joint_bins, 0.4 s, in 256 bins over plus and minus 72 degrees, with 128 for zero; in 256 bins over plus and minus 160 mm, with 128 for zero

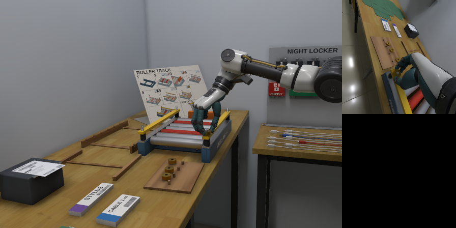R joints 33 32 70 59 -82 -54, 549 -390 106, 2 3 -100, 71 71 4, 18, tips 15 32 123, 24 65 125, 6 64 124, -10 40 62, -21 40 56. Torso joints 409. Base. Camera 310 523 380, 36 -91 -22, -93 -36 -4

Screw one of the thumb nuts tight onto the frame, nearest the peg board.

109 119 156 78 146 205 7 128 130 128 128 127 128 128 127 127 128 128 127 128 128 126 128 128 128 128
